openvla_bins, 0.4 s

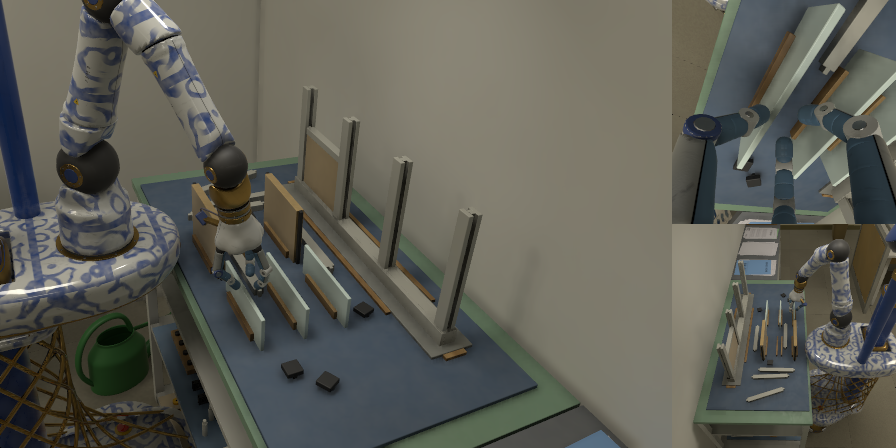R -171 106 1175, 6 81 58, 89 -31 34, 31, tips 0 -24 146, 20 12 146, -20 12 147. Base. Camera 818, 9 -85 -51

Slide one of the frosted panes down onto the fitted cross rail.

125 156 144 128 128 128 40 128 132 128 125 126 128 131 125 128 128 128 128
